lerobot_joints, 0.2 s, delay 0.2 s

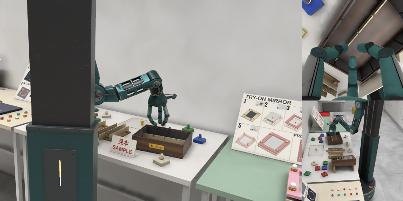R joints 76 7 105 34 -86 118, 234 -369 113, 1 -14 -99, -98 19 -4, 23, tips 0 -19 153, 17 10 152, -17 10 152. Torso joints 823. Base. Camera -1104 -286 538, 97 -3 -23, -1 -100 6
{"j1.pos": 75.7, "j2.pos": 7.1, "j3.pos": 104.8, "j4.pos": 34.3, "j5.pos": -85.5, "j6.pos": 118.3, "grip.pos": 15, "thumb_x.pos": 0.0, "thumb_y.pos": -19.5, "thumb_z.pos": 152.8, "index_x.pos": 17.1, "index_y.pos": 9.9, "index_z.pos": 152.2, "middle_x.pos": -17.1, "middle_y.pos": 9.9, "middle_z.pos": 152.3, "t1.pos": 823.1, "forward.pos": 0.0, "left.pos": 0.0, "turn_left.pos": 0.0}

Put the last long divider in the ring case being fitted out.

{"j1.pos": 71.7, "j2.pos": 2.3, "j3.pos": 109.8, "j4.pos": 39.0, "j5.pos": -93.6, "j6.pos": 108.2, "grip.pos": 15, "thumb_x.pos": 0.0, "thumb_y.pos": -19.3, "thumb_z.pos": 152.3, "index_x.pos": 17.3, "index_y.pos": 10.2, "index_z.pos": 152.4, "middle_x.pos": -17.5, "middle_y.pos": 10.2, "middle_z.pos": 152.7, "t1.pos": 823.1, "forward.pos": 0.0, "left.pos": 0.0, "turn_left.pos": 0.0}
